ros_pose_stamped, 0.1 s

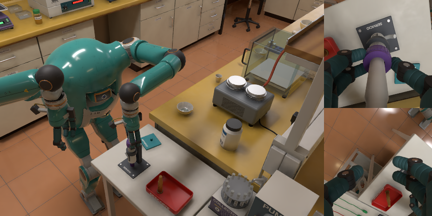R 441 -313 301, 0 0 -100, -68 73 0, 39, tips 0 -29 145, 12 28 146, -12 28 146. L 471 -78 155, 0 0 -100, -95 32 0, 28, tips 0 23 145, 12 -23 146, -12 -20 146. Base. Camera 1099 -540 968, -55 54 -64, 68 73 3
right_pose: {position: {x: 0.4407, y: -0.3134, z: 0.3008}, orientation: {x: -0.366, y: 0.931, z: 0.002, w: 0.001}}
right_gripper: {position: 0.0394}
right_thumb: {thumb_x: 0.0000, thumb_y: -0.0289, thumb_z: 0.1454}
right_index: {index_x: 0.0115, index_y: 0.0277, index_z: 0.1463}
right_middle: {middle_x: -0.0115, middle_y: 0.0276, middle_z: 0.1464}
left_pose: {position: {x: 0.4713, y: -0.0783, z: 0.1553}, orientation: {x: 0.584, y: -0.812, z: 0.000, w: 0.001}}
left_gripper: {position: 0.0281}
left_thumb: {thumb_x: 0.0000, thumb_y: 0.0235, thumb_z: 0.1453}
left_index: {index_x: 0.0115, index_y: -0.0230, index_z: 0.1461}
left_middle: {middle_x: -0.0115, middle_y: -0.0205, middle_z: 0.1460}
base: {forward: 0.0000, left: 0.0000, turn_left: 0.000}

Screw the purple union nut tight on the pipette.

right_pose: {position: {x: 0.4408, y: -0.3134, z: 0.3009}, orientation: {x: -0.366, y: 0.931, z: 0.002, w: 0.001}}
right_gripper: {position: 0.0393}
right_thumb: {thumb_x: 0.0000, thumb_y: -0.0290, thumb_z: 0.1453}
right_index: {index_x: 0.0115, index_y: 0.0281, index_z: 0.1463}
right_middle: {middle_x: -0.0115, middle_y: 0.0272, middle_z: 0.1464}
left_pose: {position: {x: 0.4713, y: -0.0782, z: 0.1543}, orientation: {x: 0.367, y: -0.930, z: 0.000, w: 0.004}}
left_gripper: {position: 0.0131}
left_thumb: {thumb_x: 0.0000, thumb_y: 0.0022, thumb_z: 0.1371}
left_index: {index_x: 0.0115, index_y: -0.0062, index_z: 0.1407}
left_middle: {middle_x: -0.0115, middle_y: -0.0048, middle_z: 0.1406}
base: {forward: -0.0001, left: 0.0001, turn_left: 0.000}
